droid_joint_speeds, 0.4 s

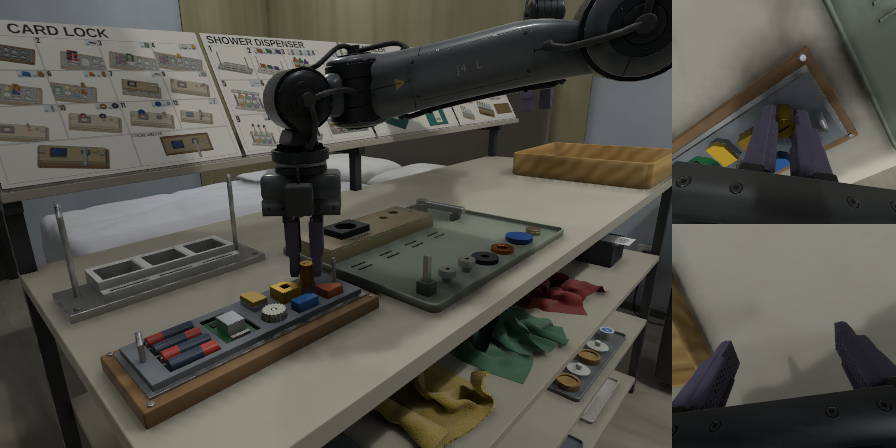R joints 76 60 -99 102 -71 -11 131, 428 -346 221, 0 0 -100, 0 100 0, 94. L joints 5 -1 26 82 43 -85 66, 375 447 55, -1 1 -100, -71 -71 0, 18. Torso joints 615. Base. Camera -42 778 271, 70 -65 -29, -69 -73 -3

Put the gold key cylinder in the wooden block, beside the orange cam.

[0.00, 0.00, 0.00, 0.00, 0.00, 0.00, 0.00, 0.00, 0.01, -0.02, 0.02, -0.02, -0.01, 0.03, 0.00, 0.65, 0.000, 0.000, 0.000, 0.000]
